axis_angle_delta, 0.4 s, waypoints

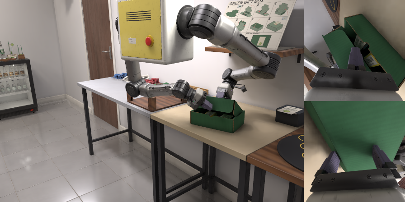R 384 -107 102, -66 -11 -75, -74 -12 67, 90. L 255 -118 119, 56 -62 -55, -10 60 -79, 0. Base. Camera -805 -851 540, 64 71 -29, 73 -68 -4

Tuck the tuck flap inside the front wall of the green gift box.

right position: -0.6 0.0 -0.8; rotation: 0.16 -0.99 0.00 11.2
left position: -0.5 -0.2 -1.5; rotation: 0.43 -0.63 0.65 0.2; gripper: 0.0
base: 0.0 0.0 0.0
